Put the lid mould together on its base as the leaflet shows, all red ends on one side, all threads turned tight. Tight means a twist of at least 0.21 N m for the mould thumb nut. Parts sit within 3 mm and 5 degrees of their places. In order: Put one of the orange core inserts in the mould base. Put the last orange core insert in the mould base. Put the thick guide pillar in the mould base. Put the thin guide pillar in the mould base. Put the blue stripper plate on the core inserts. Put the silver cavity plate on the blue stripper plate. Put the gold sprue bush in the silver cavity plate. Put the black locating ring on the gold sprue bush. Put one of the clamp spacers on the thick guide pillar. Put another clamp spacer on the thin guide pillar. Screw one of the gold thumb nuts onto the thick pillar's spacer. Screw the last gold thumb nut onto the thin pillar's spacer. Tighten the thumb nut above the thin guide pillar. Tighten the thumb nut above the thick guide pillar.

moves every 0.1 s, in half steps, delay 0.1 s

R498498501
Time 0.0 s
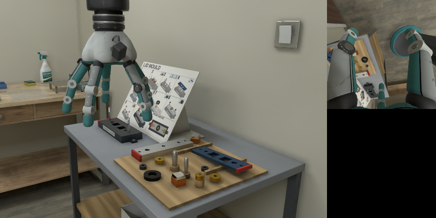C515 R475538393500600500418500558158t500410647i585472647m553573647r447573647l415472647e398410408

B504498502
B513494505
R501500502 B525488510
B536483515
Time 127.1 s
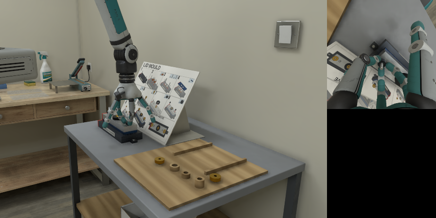C515 R468584519502600498461502592020t500484647i598468641m512515646r489514647l411471645e431432485

R503456493t500489500i507498495m505507501r495507500l488496493
R512472476t500488500m507510501r494509501l487496492
R523490454t500488500i512496491m507511501r493510501l487496492
R538498426t500491500m506509500r495509500l488496491
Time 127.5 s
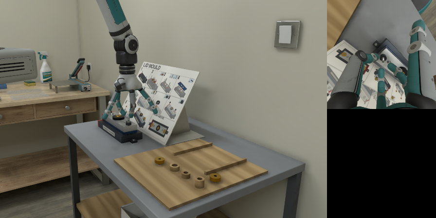C515 R469576517502600498461502592035t500475647i601467639m516521647r485520646l402468641e429427481

R550498405r497505500l490497492
R554498394501500502500i505498495m501502500l492497493
R555498391i504499497m500499500
R555500391m499499500l497499498
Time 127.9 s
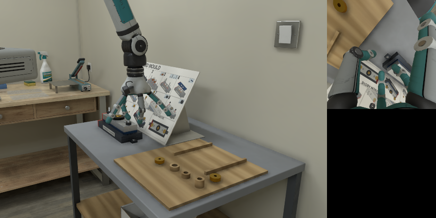C515 R479576498501600499461501592054t500466647i610464632m521529647r480527647l390464632e435425471

R555504391500500500500
R554518394
R552534398500500500500
R543550417500500500500
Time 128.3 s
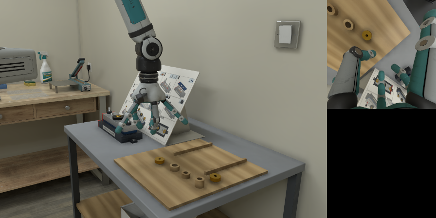C515 R491578475501600500461500592053t500466647i613464629m520528647r480527647l387463629e443427458

R530554439500500500500
R515540467
R503522488
R499508498
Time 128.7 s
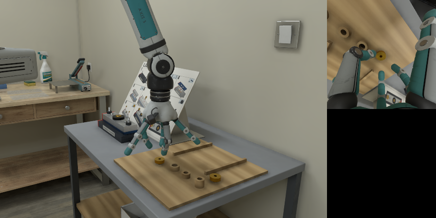C515 R498587462500600501461499592053t500466647i613464629m520528647r480527647l387463629e452435451

hold
hold
hold
hold
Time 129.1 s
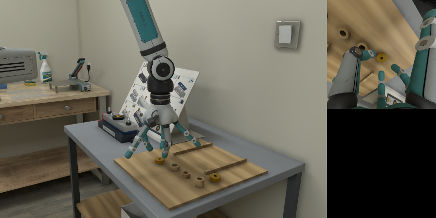C515 R499589461500600500461500592053t500466647i613464629m520528647r480527647l387463629e453436451

hold
R497498500
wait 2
R497506500t500504500m498497500r502497500
R497514500t500506500m497496500r503496500
R497518500m497496500r503496500
R497520500t500506500m497496500r503496500
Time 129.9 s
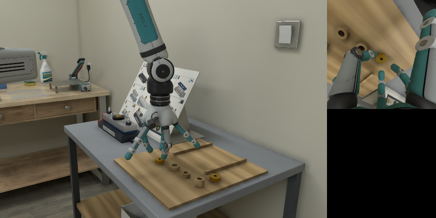C515 R499591461500600500461500592048t500469647i613464629m519526647r481526647l387463629e453438451

R497520500t500505500m497496500r503496500
R497518500t500505500m497496500r503496500
R499512498t500505500m497496500r503496500
R497506500t500505500m497496500r503496500
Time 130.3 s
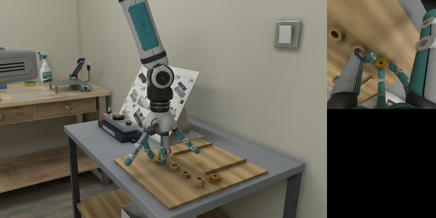C515 R498596461500600500461500592036t500475647i613464629m516522647r485521647l387463629e455441452

R497502500t500505500m497496500r503496500
Rt500500499m497496500r503495500
Rt500502499m499499499r501499499
Rt500507497i498500501m497496497r503496497l501500501
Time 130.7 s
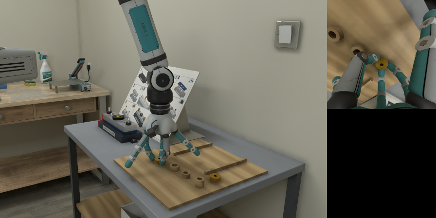C515 R499597461500600500461500592028t500479647i613464629m513519647r487518647l387463629e456442452

Rt500513494i495501504m495493495r506493495l504501503
Rt500516492i494502505m492489494r508490494l507502506
Ri494502505r508490494l506502505
Rt500513493i494502505l506502505
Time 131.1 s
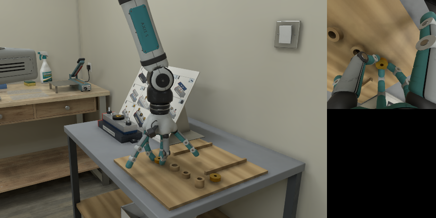C515 R498597461500600500461500592026t500481646i609464632m513518646r487517647l391464633e456442452

Ri494502505l506502505
Ri494502504r508489493l506502505
R497496500i494502504l506502504
R492482506500496500500i494502504l503501502
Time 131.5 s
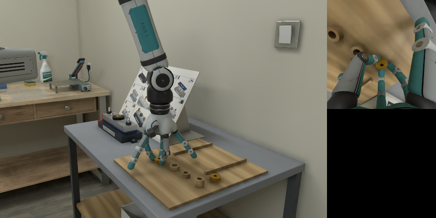C515 R498597462500600500461500592025t500481646i602467638m513518647r487517646l397466638e456442452

R486464518500488500500i493502504r508490494
R471436546500472500500i493502504l503501502
R455412574500458500500
R444404593500448500500i495502502
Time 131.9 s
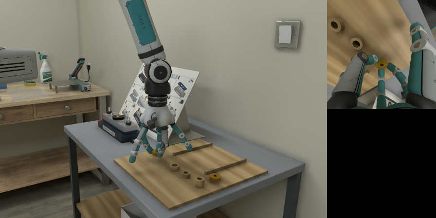C515 R496590466500600500451500587025t500481646i594469643m513518647r488517646l401467640e451436455

R440416601500442500500
R439448603500440500500
R438478602501442502500
R438494602500442503500
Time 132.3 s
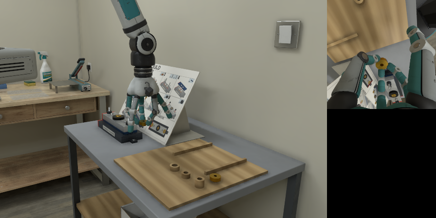C515 R483573488501600500420501560025t500481646i589471645m513518647r488517646l404468642e436423464

R441498602500440500500
R441498602502440499500
R439498603501442502500
R438498602501442502500
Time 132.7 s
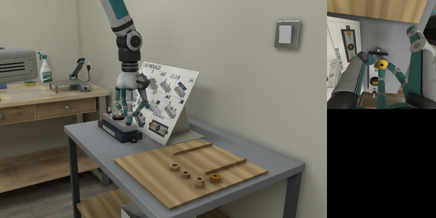C515 R470573510501600499402501520025t500481646i589471645m513518647r488517646l404468642e428423476

R440498601501442502500
R441498602503442500500
R441498602503440500500
R441500599500440500500
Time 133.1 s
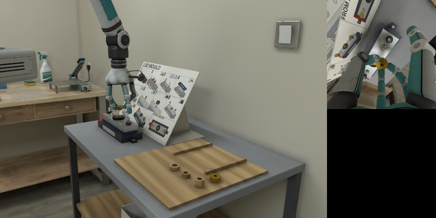C515 R457572533501600500403501476025t500481646i589471645m513518647r488517646l404468642e421426487

R444498597500444500500
R451500582501454502500
R461504563503464500500
R480510534503478500500
